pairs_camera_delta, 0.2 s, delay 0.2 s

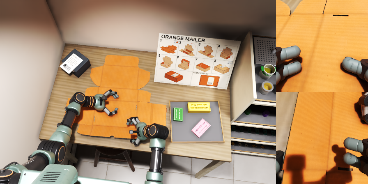R -43 202 1411, -58 8 81, -7 -100 5, 57, tips 0 -38 136, 12 36 136, -12 36 136. L -116 62 1499, 82 8 57, 9 96 -26, 54, tips 0 35 131, 12 -36 136, -12 -36 136. Base. Camera 1398, 0 -42 -91

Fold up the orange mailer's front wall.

R: position x=+3 y=-58 z=-14 rotation rx=+0.1 ry=+0.1 rz=-0.1 grip=-11 thumb thumb_x=+0 thumb_y=+1 thumb_z=-1 index index_x=+0 index_y=+0 index_z=+0 middle middle_x=+0 middle_y=+0 middle_z=+0 | L: position x=-6 y=+17 z=+17 rotation rx=-1.4 ry=-0.8 rz=+0.9 grip=+16 thumb thumb_x=+0 thumb_y=+11 thumb_z=+3 index index_x=+0 index_y=+0 index_z=+1 middle middle_x=+0 middle_y=-10 middle_z=+4
